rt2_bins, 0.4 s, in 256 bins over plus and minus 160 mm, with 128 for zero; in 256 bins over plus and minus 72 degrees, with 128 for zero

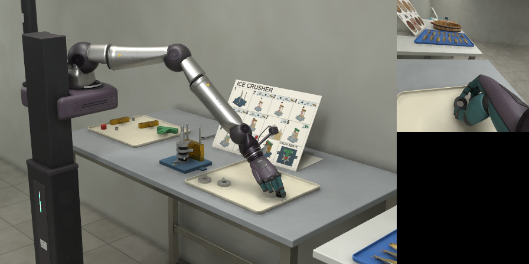R 349 -698 19, 38 -24 -89, -51 -86 1, 16, tips 16 24 124, 15 65 125, 6 44 67, -10 40 59, -21 40 54. Base. Camera -1142 -1862 813, 66 69 -30, 72 -69 0

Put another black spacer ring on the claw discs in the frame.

0 127 145 143 128 128 128 251 127 121 130 126 134 130 128 129 126 128 129 127 128 129 127 128 128 128
